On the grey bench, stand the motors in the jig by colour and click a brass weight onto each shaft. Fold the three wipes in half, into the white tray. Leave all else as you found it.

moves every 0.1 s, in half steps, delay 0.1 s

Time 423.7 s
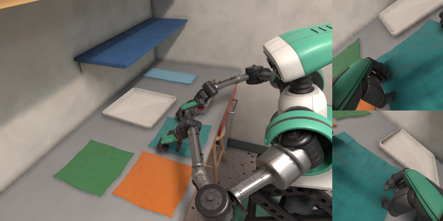C534 R517684496495599491405498532015t516541619i521562623m504579624r488572622l472574609e612644544 L497685449504599509590500456035t515478624i521428626m504428625r488427622l472426609e528645348

Rm500491501r500499500 Lt501492499i500504499m500501500r500506500l500505500
Rm499489500 Lt502481496i500510498m500504499l500506500
Rt500498500m499487500 Lt500501500i500501500m500502499r500499500l501500500
Rt500503500i500498500m500496500r500497500l500497500 L500502500t499504501i500499501m500503500r500499500l500499500
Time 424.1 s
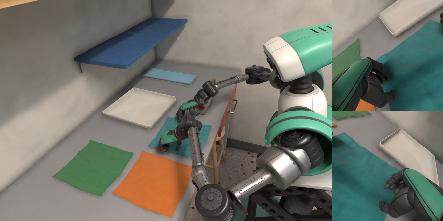C534 R516683496495599491405498532034t515524625i521570626m504576626r488571622l472573609e612644544 L497685449504599509590500456021t516467623i521434624m504429625r487432622l472430609e528645348

R504506500t501511498i500494499m500498499r500496500l500496500 Li500497501m500503500l500499500
Rt500503499i500497499m500497499r500498500l500498500 Lm500504500
Rt500498500i500501500m500494499
Rm500492500 Lm500504500
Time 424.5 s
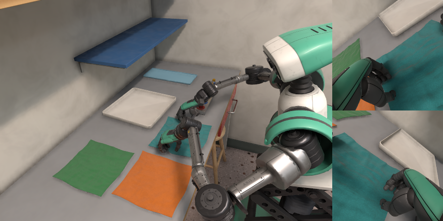C534 R516683496495599491405498532025t515530623i521566625m504574625r488568622l472570609e612644544 L497685449504599509590500456029t515475624i521432625m504429625r488431622l472429609e528645348

Rm500491500 Lm500504500
Rm500491499 Lm500505500
Rm500491499 Lm500505499
hold
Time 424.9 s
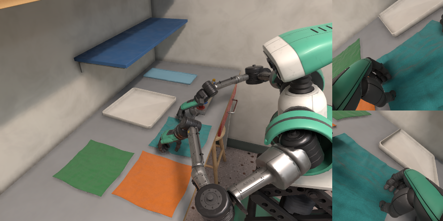C534 R516683496495599491405498532028t515526624i521568625m504569626r488568622l472570609e612644544 L497685449504599509590500456029t515475624i521432625m504431626r488431622l472429609e528645348

Rm500494499
hold
hold
hold
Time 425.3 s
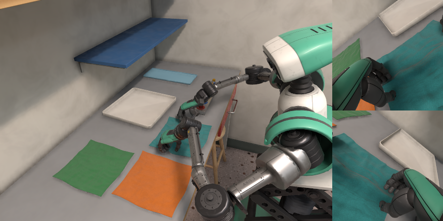C534 R516683496495599491405498532027t515525624i521568625m504567625r488569622l472570609e612644544 L497685449504599509590500456028t515475624i521432625m504432625r488431622l472429609e528645348

Rm500497499
R504504498
R508504497m500498499 L506502498
R510504495 L508502495500500500500m499502499
R510504495m500499500 L510502495
R508504497500500502500m500499500 L508502495502500502500
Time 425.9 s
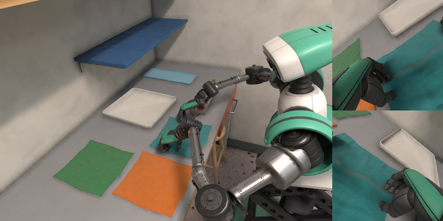C534 R517684496495599491405499532027t515525624i521568625m504566624r488569622l472570609e613644544 L498685448504599509590501455027t515475624i521432625m504433625r488431622l472429609e528645348

R506504498502500504500m499500500 L506500498502500506500m500501500
R506504498502500506500 L504500500503500508500m500500501
R506504500502500506500 L504500500502500506500
R504504500 L502502500502500504500m501498500
